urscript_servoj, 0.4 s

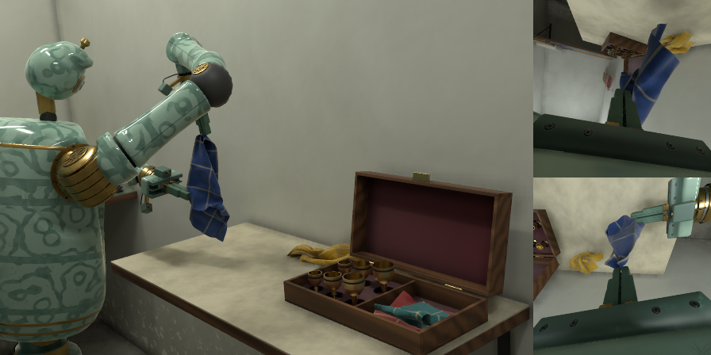R joints 131 18 -87 90 154 -125 101, 478 -49 363, 16 -2 -99, -29 96 -6, 1. L joints 69 47 -75 131 60 -25 21, 422 -21 198, 26 -93 -24, 96 27 1, 2. Torso joints 262. Base. Camera -373 -1504 586, 57 80 -21, 80 -59 -8
servoj([2.2880, 0.3116, -1.5136, 1.5623, 2.6869, -2.1834, 1.7613]) # right
rq_move(252) # right
servoj([1.2103, 0.8248, -1.3112, 2.2907, 1.0469, -0.4347, 0.3630]) # left
rq_move(251) # left
set_torso([0.262])
set_base([0.000, 0.000, 0.0000])

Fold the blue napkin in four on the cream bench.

rq_move(255) # right
servoj([1.2043, 0.8145, -1.3084, 2.2857, 1.0392, -0.4400, 0.3689]) # left
rq_move(255) # left
set_base([0.000, 0.000, -0.0001])
